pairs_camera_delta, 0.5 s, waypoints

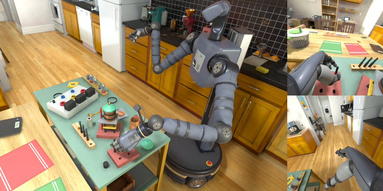R -97 -450 1529, -73 67 16, -34 -55 76, 96, tips 15 -12 123, 21 106 124, 4 106 125, -13 107 122, -28 104 102. L -134 221 909, -62 35 70, 56 -43 71, 13, tips 15 -27 124, 15 -67 126, 7 -44 74, -10 -40 66, -21 -39 60. Base. Camera 1547, 6 -82 -57

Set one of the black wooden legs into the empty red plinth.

R: position x=+0 y=+0 z=+0 | L: position x=-14 y=-24 z=+17 rotation rx=-19.0 ry=+13.7 rz=-6.8 grip=+1 thumb thumb_x=+0 thumb_y=-1 thumb_z=+0 index index_x=+0 index_y=+1 index_z=+0 middle middle_x=+0 middle_y=+0 middle_z=+0 ring ring_x=+0 ring_y=+0 ring_z=+0 little little_x=+0 little_y=+0 little_z=-1 | base forward=+0 left=+0 turn_left=+0.0
